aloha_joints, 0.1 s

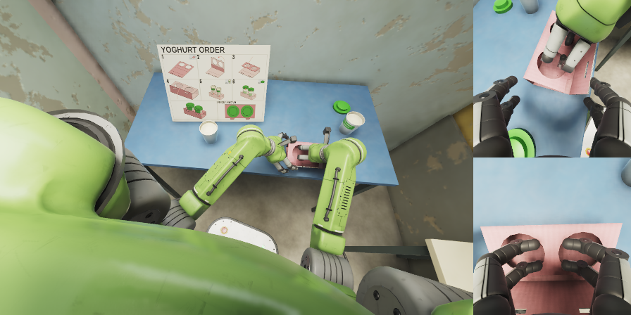R joints -5 -30 60 82 37 -101 111, 518 -137 21, 45 13 -88, 28 -96 0, 30, tips 18 -24 130, 18 22 130, -18 21 129, -18 -23 129. L joints -23 -41 66 84 41 -84 76, 462 -39 51, 45 -49 -75, -84 -53 -15, 112, tips 19 65 146, 18 -63 147, -18 -64 147, -18 64 147. Torso joints 633. Base. Camera 87 23 679, 41 16 -90, 37 -93 0
[-0.400, -0.716, 1.148, 1.468, 0.719, -1.468, 1.330, 0.89, 0.019, 0.065, 0.146, 0.018, -0.063, 0.147, -0.018, -0.064, 0.147, -0.018, 0.064, 0.147, -0.086, -0.530, 1.048, 1.425, 0.640, -1.768, 1.935, 0.24, 0.018, -0.024, 0.130, 0.018, 0.022, 0.130, -0.018, 0.021, 0.129, -0.018, -0.023, 0.129, 0.633, 0.000, 0.000, 0.000]

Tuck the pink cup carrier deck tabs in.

[-0.295, -0.651, 1.092, 1.400, 0.944, -1.448, 1.124, 0.87, 0.019, 0.062, 0.147, 0.018, -0.064, 0.147, -0.018, -0.064, 0.147, -0.018, 0.064, 0.147, -0.085, -0.526, 1.038, 1.418, 0.636, -1.760, 1.928, 0.21, 0.018, -0.024, 0.130, 0.018, 0.019, 0.130, -0.018, 0.018, 0.128, -0.018, -0.018, 0.127, 0.633, 0.000, 0.000, 0.000]
